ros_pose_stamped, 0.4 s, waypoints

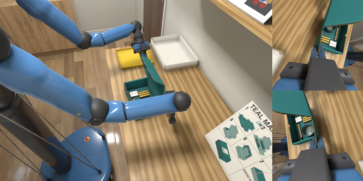R 612 -147 175, 8 63 -77, 99 -15 -2, 7. L 609 165 176, 9 -63 -77, -99 -16 1, 7. Base. Camera 323 -628 867, 18 64 -75, 96 -28 -2
right_pose: {position: {x: 0.6119, y: -0.1472, z: 0.1755}, orientation: {x: -0.714, y: -0.612, z: -0.252, w: 0.228}}
right_gripper: {position: 0.0065}
left_pose: {position: {x: 0.6088, y: 0.1654, z: 0.1755}, orientation: {x: 0.718, y: -0.607, z: 0.255, w: 0.226}}
left_gripper: {position: 0.0065}
base: {forward: 0.0000, left: 0.0000, turn_left: 0.000}

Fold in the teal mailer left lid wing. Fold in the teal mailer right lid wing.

right_pose: {position: {x: 0.5975, y: -0.1431, z: 0.1754}, orientation: {x: -0.801, y: -0.494, z: -0.284, w: 0.185}}
right_gripper: {position: 0.0002}
left_pose: {position: {x: 0.5945, y: 0.1609, z: 0.1754}, orientation: {x: 0.803, y: -0.491, z: 0.288, w: 0.180}}
left_gripper: {position: 0.0002}
base: {forward: 0.0001, left: 0.0001, turn_left: 0.000}
